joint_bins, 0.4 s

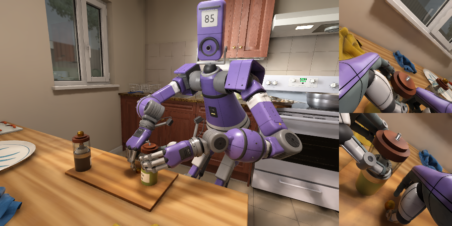R joints 92 14 -73 88 31 -74 54, 584 62 42, 2 1 -100, 96 28 2, 19, tips 15 23 124, 15 71 125, 6 43 75, -10 40 66. L joints 44 43 -23 110 40 -27 84, 583 138 114, 37 -86 -34, -92 -40 0, 64, tips 15 -10 124, 21 -89 125, 4 -88 125, -12 -89 122. Torso joints 372. Base. Camera 871 561 368, -64 -74 -21, -76 65 3

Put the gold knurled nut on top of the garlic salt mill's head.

126 128 123 124 126 135 131 52 128 128 128 128 128 128 128 128 128 128 128 128 128 128 128 128 128 128 128 149 128 130 128 128 133 128 128 133 128 128 133 128 128 128 128 128
